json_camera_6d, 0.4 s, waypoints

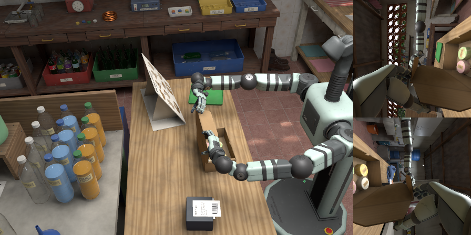R 101 -32 1629, -35 93 -11, 43 5 -90, 77, tips 12 -5 105, 17 86 105, 3 83 106, -11 83 103. L 129 118 1454, -50 11 86, -22 94 -25, 77, tips 12 5 104, 17 -86 105, 3 -83 105, -11 -84 103. Base. Camera 2069, -5 -75 -65
{"right": {"position": [0.101, -0.032, 1.629], "rotation": [0.832, 0.364, 0.419, 0.430, 0.053, -0.901], "gripper": 0.077, "thumb": [0.012, -0.005, 0.105], "index": [0.017, 0.086, 0.105], "middle": [0.003, 0.083, 0.106], "ring": [-0.011, 0.083, 0.103]}, "left": {"position": [0.129, 0.118, 1.454], "rotation": [0.836, 0.316, 0.448, -0.222, 0.942, -0.250], "gripper": 0.077, "thumb": [0.012, 0.005, 0.104], "index": [0.017, -0.086, 0.105], "middle": [0.003, -0.083, 0.105], "ring": [-0.011, -0.084, 0.103]}, "base": [0.000, 0.000, 0.000]}

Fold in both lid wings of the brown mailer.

{"right": {"position": [0.106, -0.026, 1.635], "rotation": [0.867, 0.374, 0.328, 0.316, 0.097, -0.944], "gripper": 0.058, "thumb": [0.012, 0.002, 0.107], "index": [0.017, 0.080, 0.107], "middle": [0.003, 0.082, 0.106], "ring": [-0.011, 0.078, 0.103]}, "left": {"position": [0.133, 0.124, 1.460], "rotation": [0.848, 0.235, 0.475, -0.112, 0.955, -0.274], "gripper": 0.055, "thumb": [0.013, -0.004, 0.105], "index": [0.018, -0.080, 0.106], "middle": [0.003, -0.080, 0.105], "ring": [-0.011, -0.079, 0.103]}, "base": [0.000, 0.000, 0.000]}
